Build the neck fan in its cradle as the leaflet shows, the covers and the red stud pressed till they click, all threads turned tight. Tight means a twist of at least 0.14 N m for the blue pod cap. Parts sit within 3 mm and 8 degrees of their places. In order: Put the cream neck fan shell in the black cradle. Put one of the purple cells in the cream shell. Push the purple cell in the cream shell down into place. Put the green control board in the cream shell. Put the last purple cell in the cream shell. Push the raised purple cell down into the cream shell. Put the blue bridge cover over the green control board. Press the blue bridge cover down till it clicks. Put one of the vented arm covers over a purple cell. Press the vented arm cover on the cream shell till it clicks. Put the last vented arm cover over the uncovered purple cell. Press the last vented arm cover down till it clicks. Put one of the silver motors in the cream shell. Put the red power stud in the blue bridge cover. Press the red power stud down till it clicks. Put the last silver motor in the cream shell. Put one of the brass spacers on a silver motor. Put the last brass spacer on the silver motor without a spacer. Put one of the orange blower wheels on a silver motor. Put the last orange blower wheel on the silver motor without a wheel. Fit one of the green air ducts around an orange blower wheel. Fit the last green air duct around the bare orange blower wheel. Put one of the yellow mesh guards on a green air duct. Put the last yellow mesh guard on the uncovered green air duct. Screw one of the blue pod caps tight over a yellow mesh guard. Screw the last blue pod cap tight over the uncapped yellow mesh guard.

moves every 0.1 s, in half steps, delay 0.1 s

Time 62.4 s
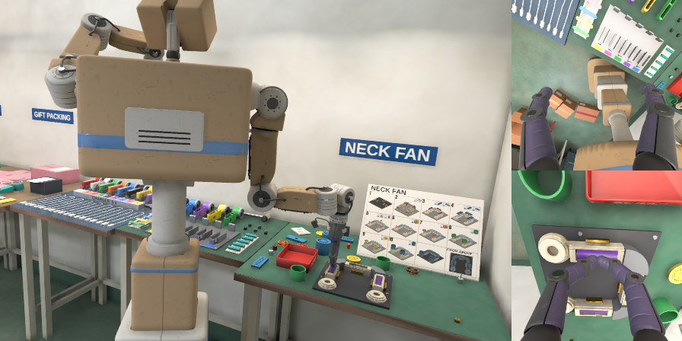C510 R571629524500600500539500592000t500495646i500507647e507572518 L398528591500600500599500511126t500575646i500426647e361453550

R497516497i500470481
R498512499
R498510499t500520488
R496510499
hold
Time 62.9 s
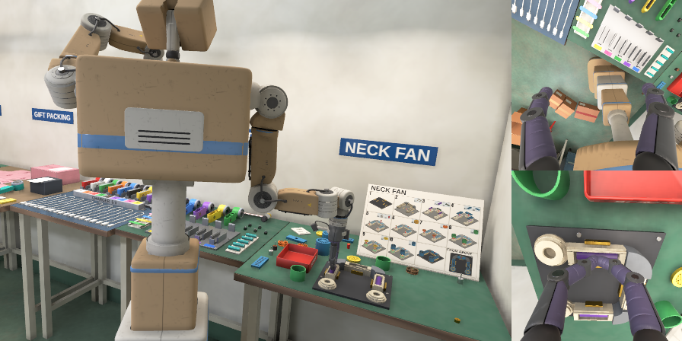C510 R571632524500600500539500592000t500496645i500506646e507572515 L397528591500600500599500511126t500575646i500426647e361453550

R497512497
hold
hold
R498490499t500516491i500474485
R496470505t500500497i500493494
R492454527500504500500t500481501i500515500
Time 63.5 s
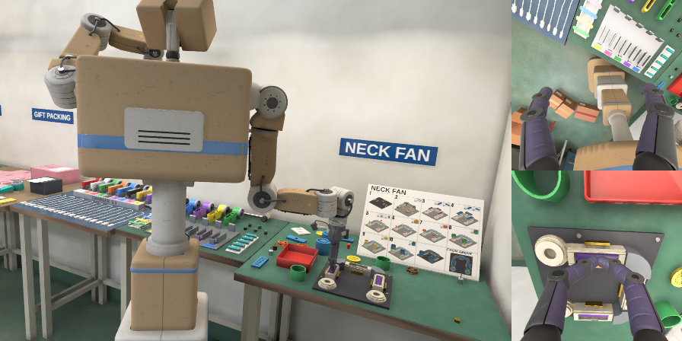C510 R571631525500600500539500592000t500496645i500506646e507572516 L397528591500600500599500511126t500575646i500426647e361453550

R480452555500508500500t500475501i500524501
R474464578500508500500
R472482592500508500500
R473494596502508501500
R473498596502508501500i500502500
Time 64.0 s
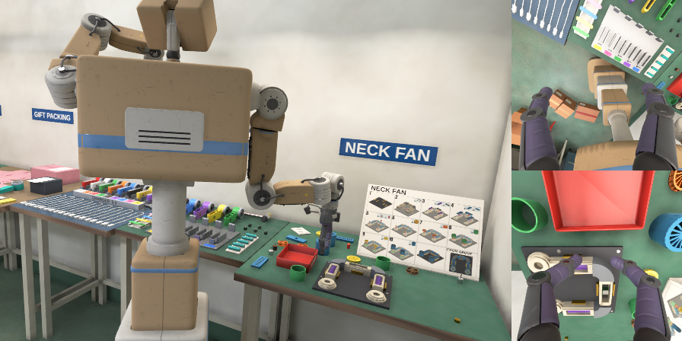C510 R566622544501600500545500589042t500470646i500528647e505571522 L398528591500600500599500511126t500575646i500426647e361453550

R472498598502508501500
R472496600502508501500
R472496598502508501500
R472496600502508501500
R472496598502506501500
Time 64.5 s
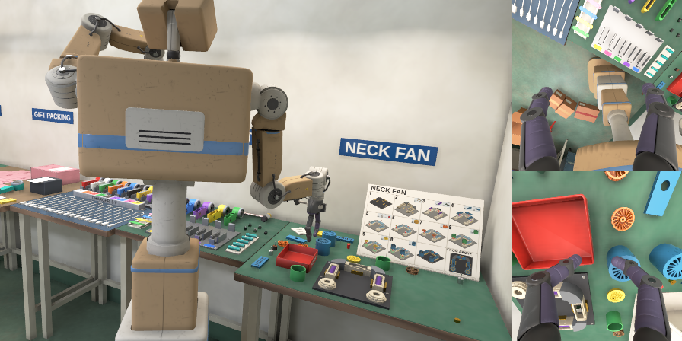C510 R559622570500600499551500586043t500470646i500529647e511571524 L398528591500600500599500511126t500575646i500426647e361453550

R470498598502506501500
R470500600504508501500
R473506596504508501500
R476524585502508501500
R482540563502506501500
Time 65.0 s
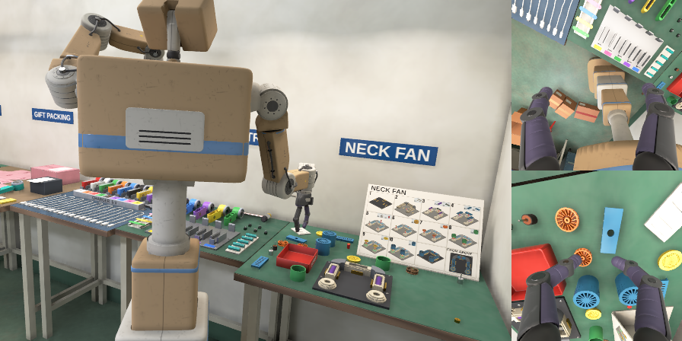C510 R552624597500600500557500582043t500470646i500529647e520566536 L398528591500600500599500511126t500575646i500426647e361453550

R490544537502504499500
R496536513
R498520499
hold
R499496498502502501500
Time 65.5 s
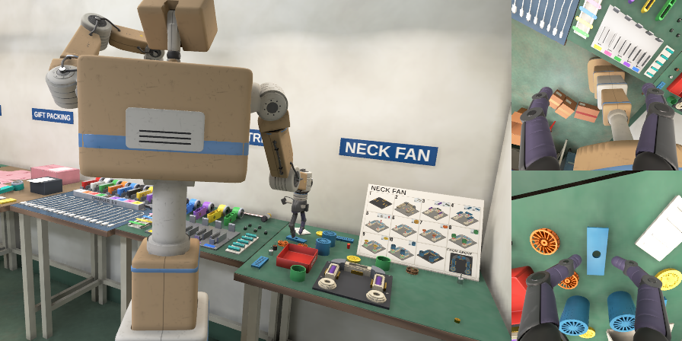C510 R550633604500600500559500581043t500470646i500529647e526562542 L398528591500600500599500511126t500575646i500426647e361453550

R499496498
R499498498
R499510498
R498520499
R498522499
